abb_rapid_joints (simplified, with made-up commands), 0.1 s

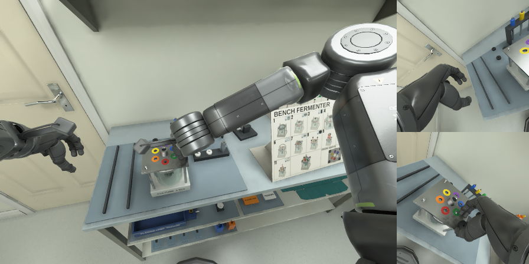R joints 116 24 -114 124 -117 71 -76, 409 -33 997, 0 0 -100, 100 7 0, 33, tips 15 22 125, 24 70 125, 6 70 125, -10 41 65, -21 39 59. L joints 78 65 -59 131 63 -92 64, 415 253 1056, 0 0 -100, -100 -8 0, 40, tips 15 -19 125, 24 -74 126, 6 -75 126, -10 -40 66, -21 -39 59. Torso joints 308. Base. Head -13 41. Camera 88 -18 1404, 71 -16 -68, -22 -98 1
T_ROB_R: MoveAbsJ [115.9,23.6,-113.7,124.0,-117.4,71.3,-76.0], v10, fine, tool0;
T_ROB_R: g_MoveTo 33.4;
T_ROB_R: Set_thumb [15.2,21.5,124.6];
T_ROB_R: Set_index [23.8,69.8,125.2];
T_ROB_R: Set_middle [6.5,69.9,125.4];
T_ROB_R: Set_ring [-9.8,41.1,65.4];
T_ROB_R: Set_little [-21.1,38.6,59.4];
T_ROB_L: MoveAbsJ [77.6,64.9,-59.4,130.8,62.7,-92.5,64.0], v10, fine, tool0;
T_ROB_L: g_MoveTo 40.4;
T_ROB_L: Set_thumb [15.1,-19.1,124.5];
T_ROB_L: Set_index [24.1,-74.5,125.6];
T_ROB_L: Set_middle [6.5,-74.6,125.5];
T_ROB_L: Set_ring [-9.8,-40.0,66.0];
T_ROB_L: Set_little [-21.2,-39.3,59.4];
Set_torso [307.5];
Set_base [0.0,0.0,0.0];
Set_head [-12.6,41.3];

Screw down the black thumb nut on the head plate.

T_ROB_R: MoveAbsJ [115.0,22.5,-113.6,120.0,-117.1,70.1,-78.3], v200, fine, tool0;
T_ROB_R: g_MoveTo 20.9;
T_ROB_R: Set_thumb [15.0,24.3,124.3];
T_ROB_R: Set_index [23.8,69.3,125.2];
T_ROB_R: Set_middle [6.5,70.0,125.3];
T_ROB_R: Set_ring [-9.8,40.2,65.8];
T_ROB_R: Set_little [-20.9,38.6,59.7];
T_ROB_L: MoveAbsJ [77.6,64.8,-59.4,130.7,62.7,-92.5,64.0], v10, fine, tool0;
T_ROB_L: g_MoveTo 40.6;
T_ROB_L: Set_thumb [15.3,-18.9,124.5];
T_ROB_L: Set_index [24.0,-74.6,125.6];
T_ROB_L: Set_ring [-9.9,-39.9,65.7];
T_ROB_L: Set_little [-20.9,-39.3,59.1];
Set_head [-12.5,41.3];
